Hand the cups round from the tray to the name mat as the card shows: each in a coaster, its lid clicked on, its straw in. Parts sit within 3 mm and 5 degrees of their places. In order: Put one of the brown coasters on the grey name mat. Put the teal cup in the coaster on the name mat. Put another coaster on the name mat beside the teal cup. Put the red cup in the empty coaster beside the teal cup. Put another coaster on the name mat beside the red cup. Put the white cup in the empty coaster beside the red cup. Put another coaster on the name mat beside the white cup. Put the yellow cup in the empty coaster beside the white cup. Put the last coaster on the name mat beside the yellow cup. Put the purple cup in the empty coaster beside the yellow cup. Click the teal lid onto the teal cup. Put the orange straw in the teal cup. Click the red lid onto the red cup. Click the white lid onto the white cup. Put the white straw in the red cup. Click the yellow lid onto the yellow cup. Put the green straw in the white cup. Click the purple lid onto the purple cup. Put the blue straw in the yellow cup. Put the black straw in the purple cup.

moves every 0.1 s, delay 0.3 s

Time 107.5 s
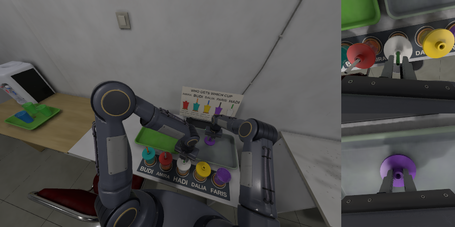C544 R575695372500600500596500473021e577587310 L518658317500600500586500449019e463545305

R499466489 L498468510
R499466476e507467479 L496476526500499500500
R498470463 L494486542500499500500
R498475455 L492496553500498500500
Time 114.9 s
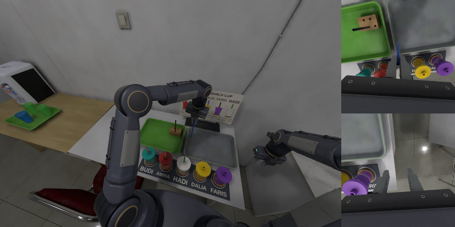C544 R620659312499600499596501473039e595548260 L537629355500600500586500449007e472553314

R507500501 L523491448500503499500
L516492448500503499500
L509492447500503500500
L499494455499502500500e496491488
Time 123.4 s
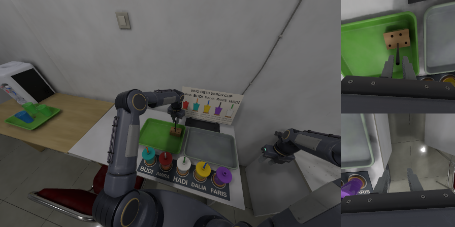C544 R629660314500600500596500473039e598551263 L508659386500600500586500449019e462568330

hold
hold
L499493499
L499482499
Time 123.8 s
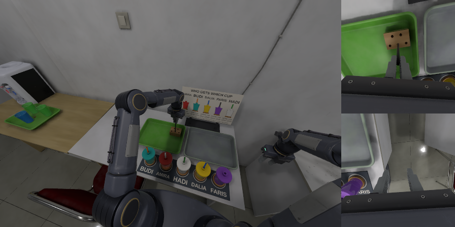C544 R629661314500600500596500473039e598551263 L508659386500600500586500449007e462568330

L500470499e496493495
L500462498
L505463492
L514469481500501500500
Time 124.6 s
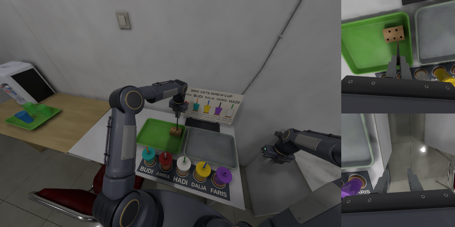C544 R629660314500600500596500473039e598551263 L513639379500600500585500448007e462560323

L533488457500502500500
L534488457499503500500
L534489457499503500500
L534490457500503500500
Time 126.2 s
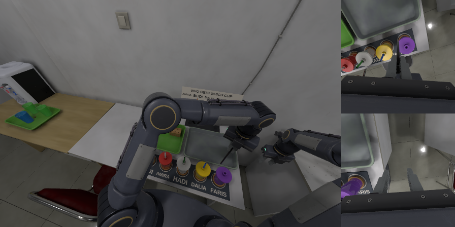C544 R629661315500600500596500473039e598551263 L572624308500600500576500436007e494552301

hold
L499499500
hold
hold
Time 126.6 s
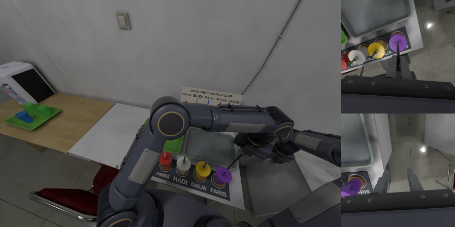C544 R629661315500600500596500473039e598551263 L575623305500600500576500435007e497553298

hold
hold
L498500500
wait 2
L498499499
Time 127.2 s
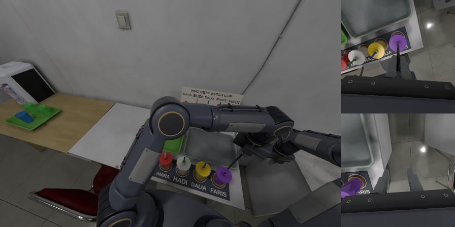C544 R629661315500600500596500473039e598551263 L575623305500600500576500435007e497553299

hold
L498500498
L494503493
L490507488
L491509490
L495510494
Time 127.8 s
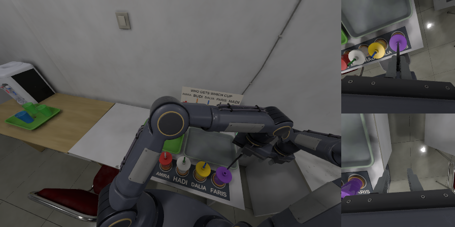C544 R629661315500600500596500473039e598551263 L574624305500600500576500435007e496553298

L497512498
L498515499
L498520500
L499526500
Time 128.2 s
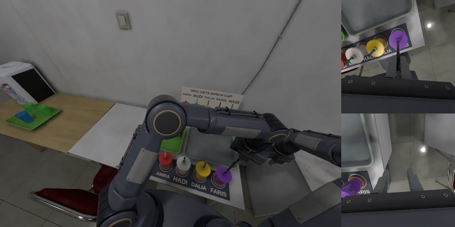C544 R629661315500600500596500473039e598551263 L571629302500600500576500435007e495552298

L499535499
L499541499
L499541500
L498537499
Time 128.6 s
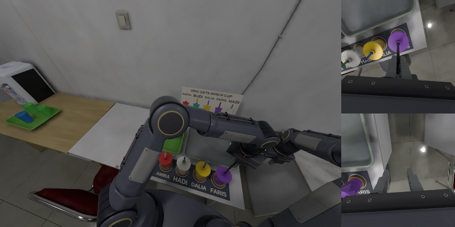C544 R629661315500600500596500473039e598551263 L572640302500600500576500435007e498554300

L499526499
L499516499
L499508500
L498503500500500500512
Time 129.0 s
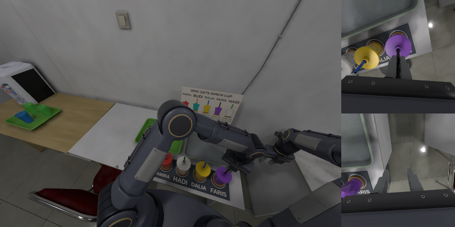C544 R629661315500600500596500473039e598551263 L571655302500600500576500435007e502559301

hold
hold
hold
hold
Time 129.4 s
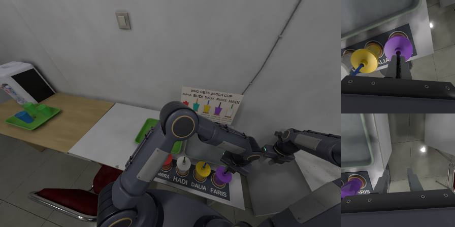C544 R629661315500600500596500473039e598551263 L571658302500600500576500435007e503560302

hold
L499498499
L499488499e496498502
L499476499500500500540
L494462501500500500540
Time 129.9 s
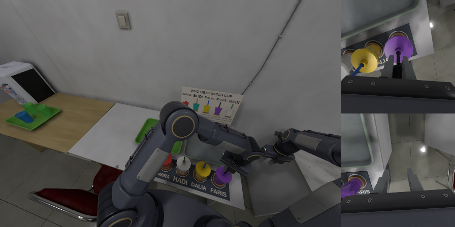C544 R629661315500600500596500473039e598551263 L571658302500600500576500435019e503560302

L489455503500500500540
L481454506500500500540
L475460507500500500540
L475469507500500500527
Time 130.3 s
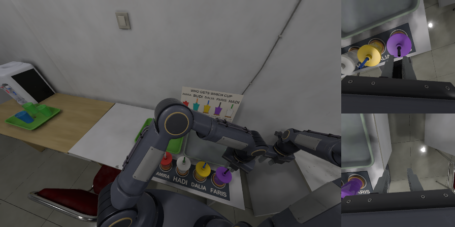C544 R629661315500600500596500473039e598551263 L569644303500600500576500435019e497555301

L481480505
L489490502
hold
hold
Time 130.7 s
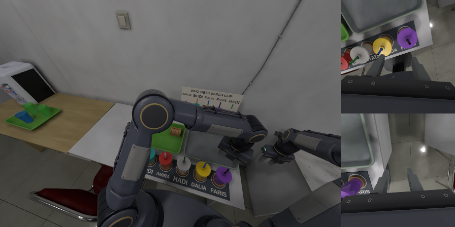C544 R629661315500600500596500473039e598552263 L561630306500600500576500435060e486548300

hold
hold
hold
hold
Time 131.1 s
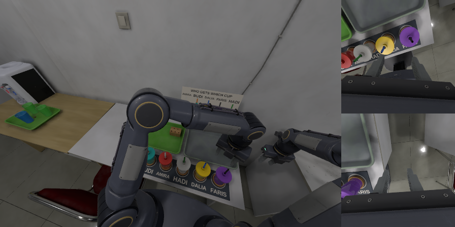C544 R629661315500600500596500473039e598552263 L560630306500600500576500435060e485548300

hold
hold
hold
hold
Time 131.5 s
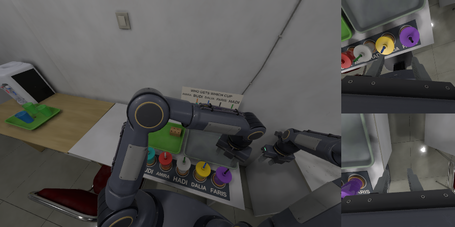C544 R629661315500600500596500473039e598551263 L560630306500600500576500435060e485548300

hold
hold
hold
hold
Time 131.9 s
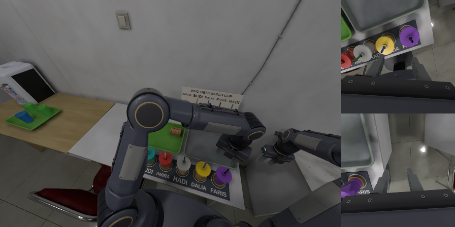C544 R629661315500600500596500473039e598551263 L560630306500600500576500435060e485548300

done
